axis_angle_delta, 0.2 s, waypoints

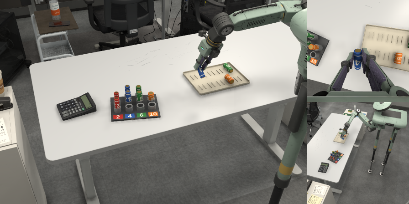R 665 203 149, 37 16 -92, 20 -98 -9, 21. Base. Camera -512 848 956, 75 -27 -61, -35 -94 -1

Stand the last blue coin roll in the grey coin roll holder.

position: -0.9 5.4 0.2; rotation: 0.23 -0.95 0.22 9.1; gripper: 1.2
base: 0.0 0.0 0.0
